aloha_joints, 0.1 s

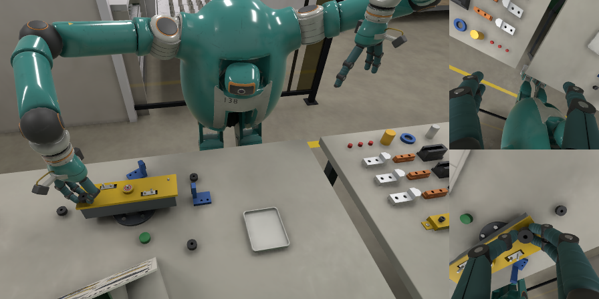R joints 73 95 -68 93 -79 80 -43, 435 -484 952, 0 1 -100, -51 -86 -1, 16, tips 0 -17 145, 12 15 146, -12 17 146. L joints 110 95 -60 128 -55 102 -1, 300 270 1152, 1 0 -100, 42 -91 1, 126, tips 0 75 145, 12 -74 147, -12 -74 147. Torso joints 470. Base. Camera 918 -227 1548, -70 15 -70, 19 98 2
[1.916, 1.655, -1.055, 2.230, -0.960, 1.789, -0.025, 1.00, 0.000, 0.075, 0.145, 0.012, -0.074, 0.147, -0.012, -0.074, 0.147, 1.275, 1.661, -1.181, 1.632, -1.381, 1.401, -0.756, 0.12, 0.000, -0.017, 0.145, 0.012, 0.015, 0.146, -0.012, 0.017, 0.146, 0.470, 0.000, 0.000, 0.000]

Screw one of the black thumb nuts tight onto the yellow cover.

[1.915, 1.654, -1.055, 2.229, -0.961, 1.789, -0.026, 1.00, 0.000, 0.075, 0.145, 0.012, -0.074, 0.147, -0.012, -0.074, 0.147, 1.281, 1.661, -1.195, 1.631, -1.381, 1.389, -0.264, 0.00, 0.000, -0.002, 0.139, 0.012, 0.004, 0.142, -0.012, 0.006, 0.142, 0.470, 0.000, 0.000, 0.000]
